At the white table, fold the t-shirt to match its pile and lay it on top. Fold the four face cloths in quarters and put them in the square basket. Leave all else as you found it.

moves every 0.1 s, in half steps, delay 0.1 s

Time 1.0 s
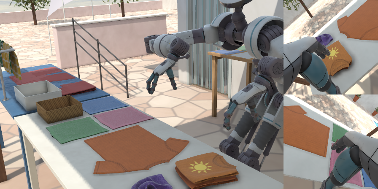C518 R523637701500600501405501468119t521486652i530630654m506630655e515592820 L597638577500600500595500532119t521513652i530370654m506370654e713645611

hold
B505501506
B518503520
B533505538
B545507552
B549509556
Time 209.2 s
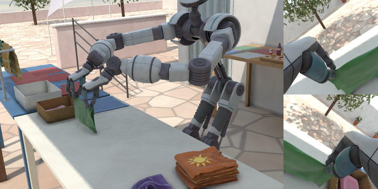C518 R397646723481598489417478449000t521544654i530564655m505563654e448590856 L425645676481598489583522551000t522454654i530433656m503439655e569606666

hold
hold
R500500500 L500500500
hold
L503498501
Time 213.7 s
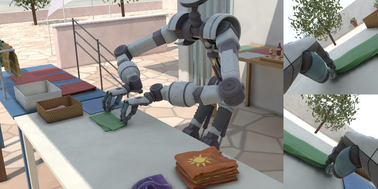C518 R439679747453584472429445456000t521545654i530565656m505563654e459619884 L466677700453583471571555544000t523454654i530433656m503440655e609634665

hold
hold
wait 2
R500502500 L497500499
hold
hold
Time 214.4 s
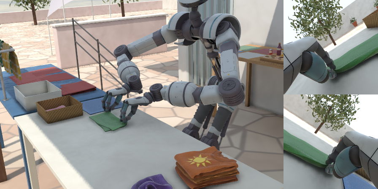C518 R438679747453584472429445456000t521545654i530565656m505563654e459619884 L466677700453584471571555544000t522454654i530433656m503440655e608634665

hold
Lt503466485i499524489m503508494
L500498500t501486494i500506496m502495498
L500496500t499510499i501484500m500478501
L500494500t499519500i501481499m501476500
Lt499523501i500480499m502478500
L502498499t500512500i500491499m502490499
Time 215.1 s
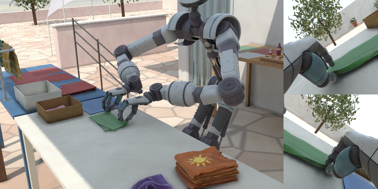C518 R438679747453584472429445456000t521545654i530565656m505563654e459619884 L466677700453584471571555544040t521472653i530412654m506412654e608634665

L508488503501500497500i500498500m501497500
L513478505m500501500
L512478504501502497500e506482489
R500500500 L509484501502504499500e508480488
L508486494500508500500t500499500
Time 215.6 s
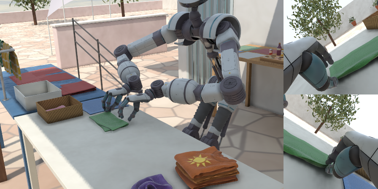C518 R438679747453584472429445456000t521545654i530565656m505563654e459619884 L469672701454584473573554542041t522473653i530412655m506412654e610630663

L511488489500514500500
L515488483501522502500
L518488480501528502500
L519490477501532502500
L516492476501534502500
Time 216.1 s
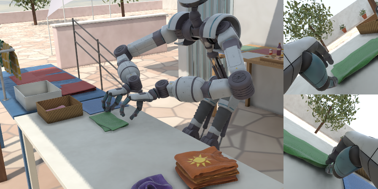C518 R438679747453584472429445456000t521545654i530565656m505563654e459619884 L472669697448584482580554526040t522472653i530412655m506412654e622621658

L513496479500534504500
L510498483502534504500e538460486
L507500486502532504500e526466489
L504500490502530504500
L503506492501528502500
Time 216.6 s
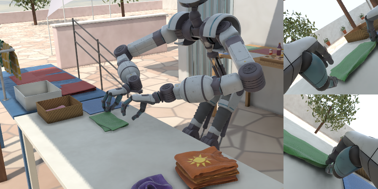C518 R438679747453584472429445456000t521545654i530565656m505563654e459619884 L474668694443582498582557502040t522472653i530412655m506412654e631612655

L501502491502528504500
L501504491502528504500
L501506491502528504500
L501508491502526504500
L499510492501524502500
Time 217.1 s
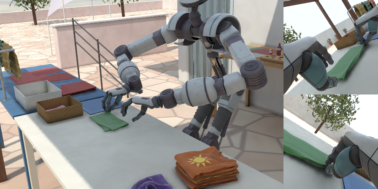C518 R438679747453584472429445456000t521545654i530565656m505563654e459619884 L474670692442580515577560479040t522472653i530412655m506412654e632610654

L498508494503524501500
L496508495503522503500
L496512495502520504500
L496512495501518502500
L498510494501516502500
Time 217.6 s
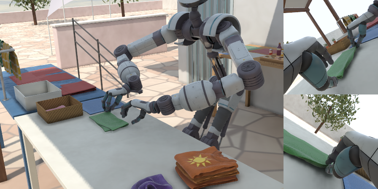C518 R438679747453584472429445456000t521545654i530565656m505563654e459619884 L473672691444578527570562466040t522472653i530412655m506412654e627610654

L498508496503514501500
L497504499
L497500499500502500500
hold
hold
L485496495500498500500
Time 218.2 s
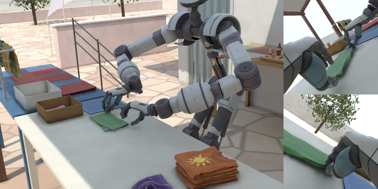C518 R438679747453584472429445456000t521545654i530565656m505563654e459619884 L473673691445578530568563463040t522472653i530412655m506412654e625611654

L468492490499496498500
L453492485498496496500
L447496483498496496500
L444498485497494497500
L442500485497494497500
